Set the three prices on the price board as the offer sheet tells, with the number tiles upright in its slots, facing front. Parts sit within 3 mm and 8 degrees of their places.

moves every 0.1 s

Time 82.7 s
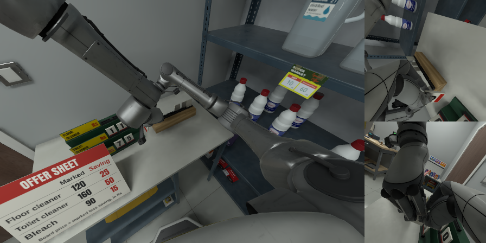C547 R458614359484594470420470449000t517543634i519559635m507548568r488547560e554595342 L462615353448577538423477441000t517460635i518441636m507453580r489457571e438490299

Lt501494498i502509497
L499499498t502483493i504520492m500500497r500499497
Lt503474488i506531486r500500497
Lt503472487i503531484m500500496r500500497
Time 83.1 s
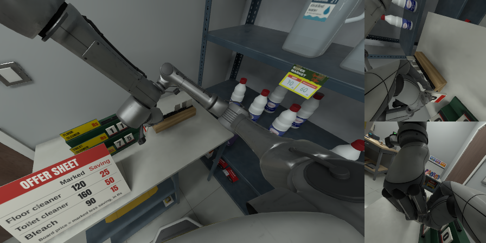C547 R458614359484594470420470449000t517543634i518558635m507548568r488547560e555595342 L462615353448577538423477441000t517459634i523443636m507453578r489456568e438490299

Lt504471487m500500497r500500497
Lt504471487m500500497r500500497
Rt503515494i502486494 Lt504471486i505529485m500500497r500500497
R500499498t500499500i500499500 L499498498t504471486m500500497r500499497
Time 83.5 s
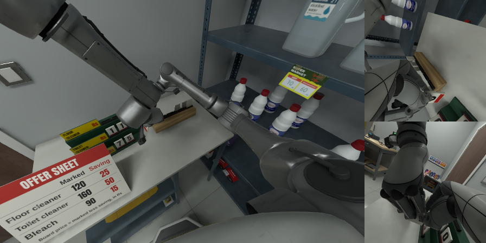C547 R458614359484594470420470449000t517543634i519560635m507548568r488547560e555595342 L462615353448577538422477441000t517459634i518443636m507453574r489456565e438490299

R500498498i500500499 L499497498t504471486m500500497r500499497
R500498499t500499500i500500499 Lt504471487m500500497r500499497
R501494500t500499500i500500499 Lt504471487m500500497
R502488503t500498500 Lt504471487m500500497r500499498
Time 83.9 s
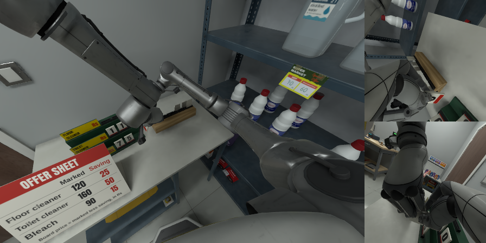C547 R459612359484594470420470448000t517541634i518562635m507548568r488547560e555594342 L462614353448577538422477441000t517459634i518443636m507453570r489455562e438490299

R505486509500501500500t499495500i499503500m500500501 L498502498500499500500t504471487m500499498
R511490517499505499500t499491500i499507500m500500502r500498505 L496507497500498500500t504471487m500499498r500498499
R518497527499511498500t498489500i498511499m500499508r500499505 L487508500501493499500t505471487m500499499
R524503537498518496500t498490500m500499505r501499506 L474504507503485498500t505471487m500499499
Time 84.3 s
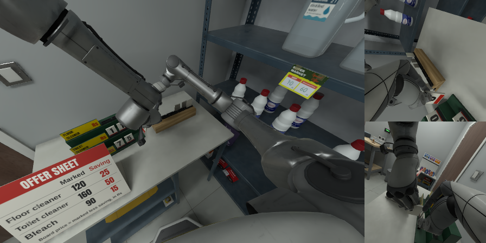C547 R465609369482594471414471459012t515531634i517572635m507547572r488545565e558591344 L458617354446577534427478435000t517459634i518443636m507452568r489453560e436492300

R528506543498523495500t499494500i499505500m500497505r501499506 L464498513505477498500t505471487
R530508545498526495500m500498504 L460492516507471497500
R530508545497528494500r500498504 L460489516507468496500e476511502
R530507544497530494500r500499502 L461489515507467496500e473514503
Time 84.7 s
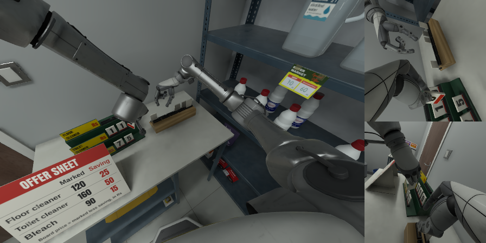C547 R477613389479594473403478496016t515527634i516575635m507545577r489544570e568590343 L441614360439578516461488409000t517459634i518443636m507451567r489453560e428495300

R529508545497532493500m499501502 L460489515507466497500e471518504
R529508545498532493500 L462488515507466497500e477517504
R529508545498532494500 L462489515507467496500
R530508544498532494500m500501502 L463489515507467497500
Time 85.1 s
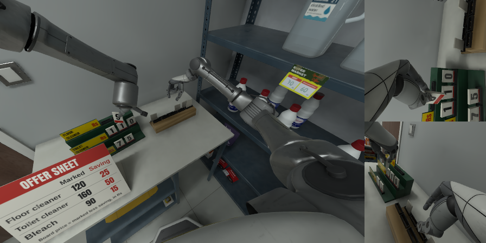C547 R490617409477595479410488542017t515527634i516575635m507546579r489543571e576589342 L425610366442581494509499400000t517459634i518443636m507451567r489453560e418501301

R530509544498531494500 L460488515507467497500
R528510544498529494500 L457489515507467497500
R526512543498526494500 L456493514507469497500e479527505
R524514540499522494500 L458501512506474497500e480531506
